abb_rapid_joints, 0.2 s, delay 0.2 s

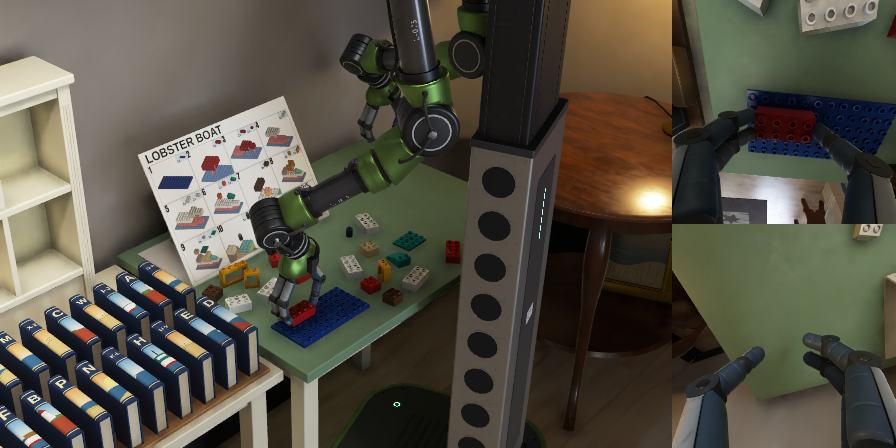R joints 18 -13 93 -38 -91 -72, 308 -365 876, 0 0 -100, 54 84 0, 42, tips 0 -30 146, 12 29 147, -12 29 147. L joints 28 -19 80 26 -91 37, 227 248 780, 0 2 -100, -31 -95 -2, 59, tips 0 38 145, 12 -38 146, -12 -38 146. Torso joints 830. Base. Camera -534 1718 1967, 36 -78 -51, -91 -42 1
T_ROB_R: MoveAbsJ [17.6,-13.4,92.9,-38.4,-91.4,-71.7], vmax, fine, tool0;
T_ROB_R: g_MoveTo 41.6;
T_ROB_R: Set_thumb [0.0,-30.0,145.6];
T_ROB_R: Set_index [11.5,28.6,146.8];
T_ROB_R: Set_middle [-11.5,28.6,146.8];
T_ROB_L: MoveAbsJ [28.4,-19.3,79.8,25.7,-90.8,37.0], vmax, fine, tool0;
T_ROB_L: g_MoveTo 59.1;
T_ROB_L: Set_thumb [0.0,38.4,145.2];
T_ROB_L: Set_index [11.5,-37.7,146.3];
T_ROB_L: Set_middle [-11.5,-37.8,146.3];
Set_torso [830.4];
Set_base [0.0,0.0,0.0];

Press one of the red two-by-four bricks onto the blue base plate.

T_ROB_R: g_MoveTo 42.1;
T_ROB_R: Set_thumb [0.0,-29.8,144.9];
T_ROB_R: Set_index [11.5,28.8,147.3];
T_ROB_R: Set_middle [-11.5,28.8,147.3];
T_ROB_L: MoveAbsJ [28.7,-19.0,78.6,25.6,-90.1,36.5], vmax, fine, tool0;
T_ROB_L: g_MoveTo 42.8;
T_ROB_L: Set_thumb [0.0,5.0,134.2];
T_ROB_L: Set_index [11.5,-11.6,140.3];
T_ROB_L: Set_middle [-11.5,-11.7,140.3];
Set_base [0.1,0.0,0.0];
